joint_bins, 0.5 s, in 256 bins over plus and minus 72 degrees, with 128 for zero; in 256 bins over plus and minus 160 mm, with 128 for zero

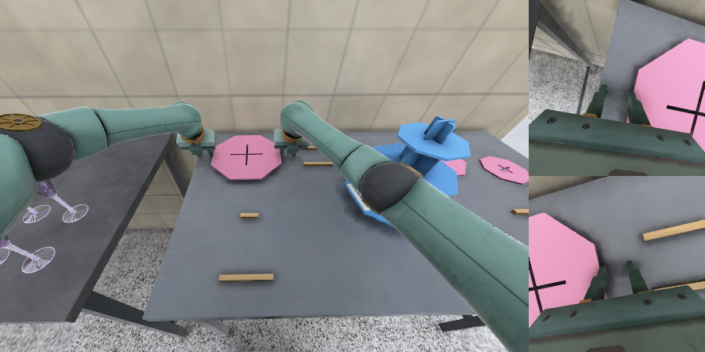R joints 81 0 -57 37 65 -85 -125, 729 -88 22, 40 1 -92, 2 -100 0, 35. L joints 102 21 -115 55 105 -60 -122, 720 217 24, 41 2 -91, 5 -100 0, 35. Torso joints 269. Base. Head 0 46. Camera 175 0 466, 70 0 -72, 0 -100 0

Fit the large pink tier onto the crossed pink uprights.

130 135 131 148 135 108 141 84 138 131 129 140 130 120 137 84 128 128 128 128 128 128
